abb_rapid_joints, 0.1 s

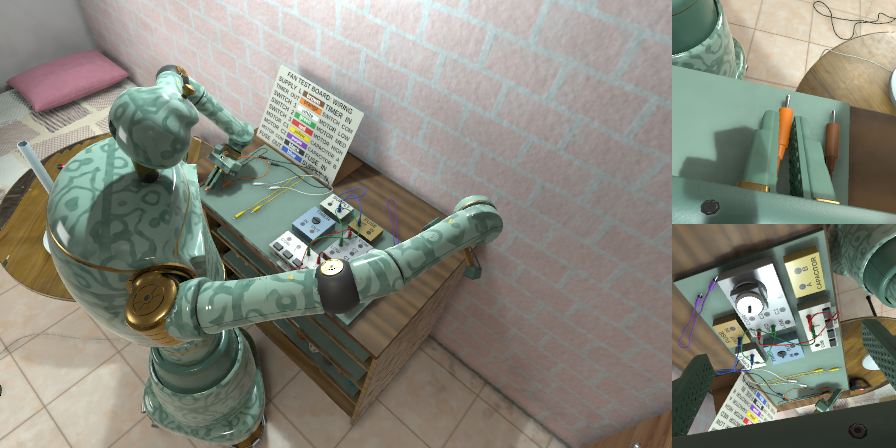R joints 113 17 -108 35 -90 124 39, 594 -181 1178, -18 34 -92, -89 -46 1, 110. L joints 44 86 -89 93 142 -97 56, 135 465 847, -64 -39 -66, -53 85 0, 10. Torso joints 369. Base. Camera 207 -653 1948, 22 60 -77, 96 -26 7
T_ROB_R: MoveAbsJ [112.7,17.3,-108.5,35.3,-90.5,124.3,38.9], vmax, fine, tool0;
T_ROB_R: g_MoveTo 110.0;
T_ROB_L: MoveAbsJ [43.5,86.3,-88.9,93.1,142.0,-97.2,55.6], vmax, fine, tool0;
T_ROB_L: g_MoveTo 9.5;
Set_torso [368.8];
Set_base [0.0,0.0,0.0];

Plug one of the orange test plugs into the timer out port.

T_ROB_R: MoveAbsJ [112.7,17.2,-108.5,35.2,-90.5,124.4,38.8], vmax, fine, tool0;
T_ROB_L: MoveAbsJ [46.3,93.0,-85.5,104.7,138.7,-96.4,61.9], vmax, fine, tool0;
T_ROB_L: g_MoveTo 0.0;
Set_base [0.1,0.1,0.0];
